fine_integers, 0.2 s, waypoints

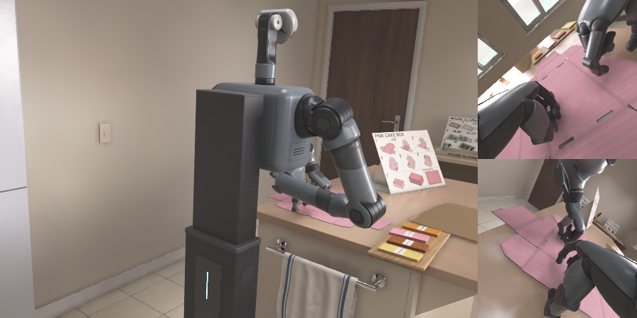R 378 31 18, 10 3 -99, 99 0 10, 33, tips 17 12 110, 27 80 112, 6 44 75, -13 40 67. L 536 48 3, -1 0 -100, 1 100 0, 0, tips 13 -49 101, 24 -44 103, 6 -44 69, -13 -41 61. Base. Camera -1009 -811 557, 74 63 -22, 65 -75 5
37836,3113,1751,21881,21836,1475,3280,1747,1246,11005,2693,7996,11188,560,4355,7510,-1310,4025,6674,53573,4760,262,-194,-31349,-43,0,1337,-4946,10110,2381,-4438,10340,560,-4399,6868,-1331,-4111,6086,0,0,0

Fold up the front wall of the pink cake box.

37845,3115,1750,21880,21837,1478,3261,1739,1201,11013,2683,7985,11192,560,4364,7447,-1312,4024,6684,53591,4765,-318,-194,-31347,-44,0,1595,-4614,10317,2437,-4713,10535,560,-4403,6572,-1330,-4160,5796,1,-1,-1
